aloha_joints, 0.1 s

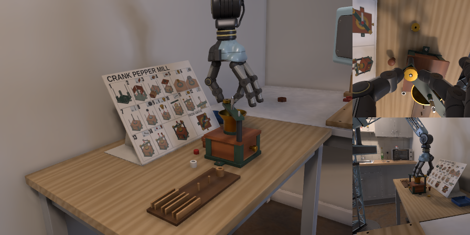R joints -54 54 -36 101 46 41 118, 658 310 994, 0 0 -100, -59 -81 0, 24, tips 0 -25 176, 30 95 177, 0 22 178, -30 95 176. Torso joints 692. Base. Camera -302 478 1212, 96 0 -28, -2 -100 -6
[-0.939, 0.939, -0.635, 1.768, 0.809, 0.718, 2.055, 0.16, 0.000, -0.025, 0.176, 0.030, 0.095, 0.177, 0.000, 0.022, 0.178, -0.030, 0.095, 0.176, 0.692, 0.000, 0.000, 0.000]

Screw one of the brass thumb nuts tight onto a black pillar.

[-0.924, 0.926, -0.648, 1.756, 0.791, 0.742, 2.050, 0.17, 0.000, -0.028, 0.175, 0.030, 0.096, 0.176, 0.000, 0.024, 0.177, -0.030, 0.095, 0.176, 0.692, 0.000, 0.000, 0.000]
